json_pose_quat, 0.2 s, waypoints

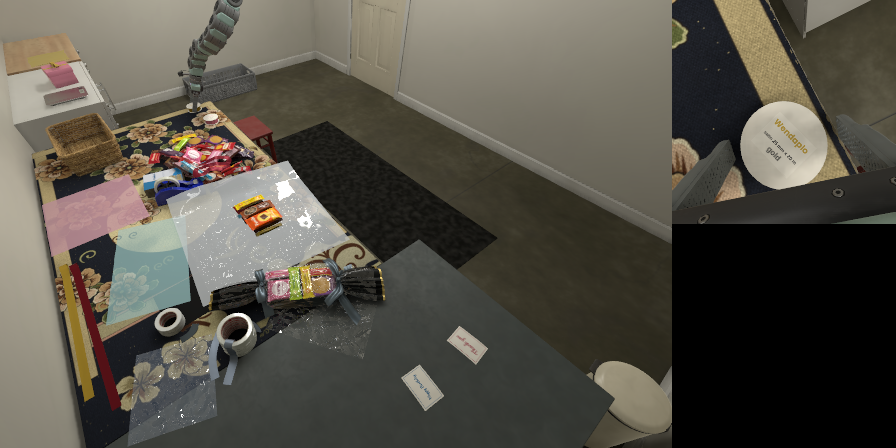R 395 -193 26, 35 -8 -93, -23 -97 0, 110. Base. Camera 838 1864 976, -41 -55 -73, -80 60 0
{"arm": {"position": [0.395, -0.193, 0.026], "rotation": [0.022, 0.976, -0.116, 0.181], "gripper": 0.110}, "base": [0.000, 0.000, 0.000]}

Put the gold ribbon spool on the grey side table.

{"arm": {"position": [0.395, -0.192, 0.025], "rotation": [0.022, 0.976, -0.118, 0.182], "gripper": 0.070}}
